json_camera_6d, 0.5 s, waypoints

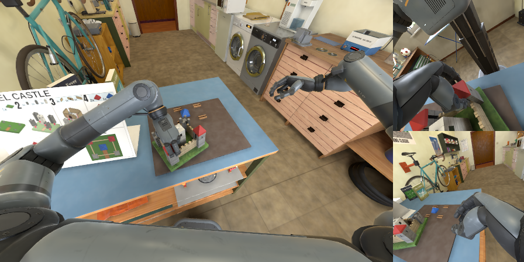R 351 -162 584, -75 56 34, -30 -75 59, 16, tips 17 30 123, 25 63 124, 6 63 125, -13 40 67. L -107 67 519, 2 62 79, -59 -63 51, 42, tips 17 -18 123, 26 -76 124, 6 -76 124, -14 -43 56. Base. Head 3 52. Camera 591, 0 -62 -78
{"right": {"position": [0.351, -0.162, 0.584], "rotation": [-0.584, -0.344, -0.735, -0.300, -0.751, 0.589], "gripper": 0.016, "thumb": [0.017, 0.030, 0.123], "index": [0.025, 0.063, 0.124], "middle": [0.006, 0.063, 0.125], "ring": [-0.013, 0.040, 0.067]}, "left": {"position": [-0.107, 0.067, 0.519], "rotation": [-0.805, 0.474, -0.357, -0.593, -0.626, 0.506], "gripper": 0.042, "thumb": [0.017, -0.018, 0.123], "index": [0.026, -0.076, 0.124], "middle": [0.006, -0.076, 0.124], "ring": [-0.014, -0.043, 0.056]}, "base": [0.000, 0.000, 0.000], "head": [0.058, 0.900]}

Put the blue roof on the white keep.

{"right": {"position": [0.351, -0.162, 0.584], "rotation": [-0.584, -0.344, -0.736, -0.300, -0.751, 0.589], "gripper": 0.016, "thumb": [0.017, 0.030, 0.123], "index": [0.025, 0.063, 0.124], "middle": [0.006, 0.063, 0.125], "ring": [-0.013, 0.041, 0.066]}, "left": {"position": [-0.106, 0.044, 0.502], "rotation": [-0.789, 0.491, -0.370, -0.614, -0.613, 0.496], "gripper": 0.055, "thumb": [0.017, -0.009, 0.123], "index": [0.027, -0.085, 0.124], "middle": [0.006, -0.085, 0.124], "ring": [-0.013, -0.041, 0.064]}, "base": [0.000, 0.000, 0.000], "head": [0.058, 0.900]}
